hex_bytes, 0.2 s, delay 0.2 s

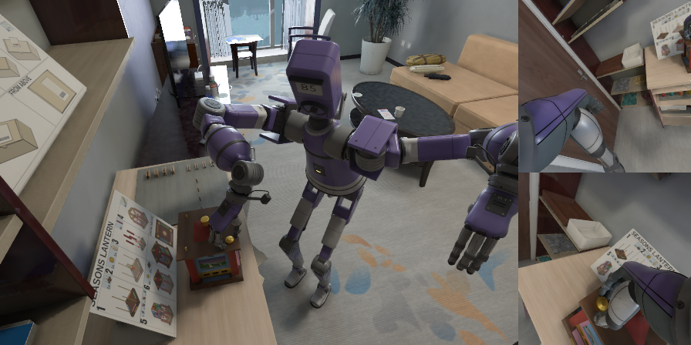R -120 683 520, 3 100 3, -80 4 -60, 31, tips 15 23 124, 23 69 125, 7 69 125, -10 40 62. L 426 525 372, 0 100 0, 66 0 75, 96, tips 15 12 123, 21 -106 124, 4 -106 125, -13 -107 122. Base. Camera 893, -3 63 77, 100 4 0

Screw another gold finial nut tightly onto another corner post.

7FF7F980580580D7E8AD8800800800800800800800800800800800800800800800800800800000800800800800800800800800800800800800800800800
